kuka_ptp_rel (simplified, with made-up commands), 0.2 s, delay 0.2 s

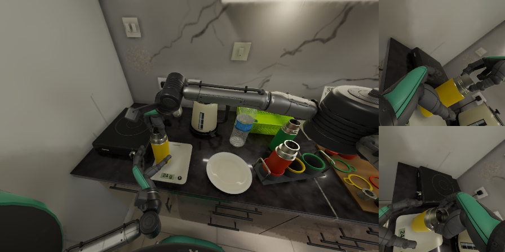R joints 92 7 -89 94 68 -60 38, 410 191 223, 0 0 -100, 58 82 0, 40, tips 15 19 124, 24 74 126, 6 74 126, -10 42 56, -22 42 51. L joints -15 42 -47 129 103 84 4, 363 197 150, 98 -18 0, -18 -98 0, 96, tips 15 12 123, 22 -105 124, 4 -106 125, -13 -107 121, -28 -105 102. Torso joints 349. Base. Head 10 40. Camera 100 15 553, 73 13 -67, 17 -99 -1

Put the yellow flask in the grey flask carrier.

R: PTP_REL {A1 1.21, A2 4.95, A3 2.79, A4 1.90, A5 3.76, A6 -1.97, A7 -4.05}
R: GRIP(24.5)
R: SET_thumb({thumb_x 0.0, thumb_y 2.1, thumb_z -1.0})
R: SET_index({index_x -0.3, index_y -2.6, index_z -0.5})
R: SET_middle({middle_x 0.0, middle_y -1.0, middle_z -0.5})
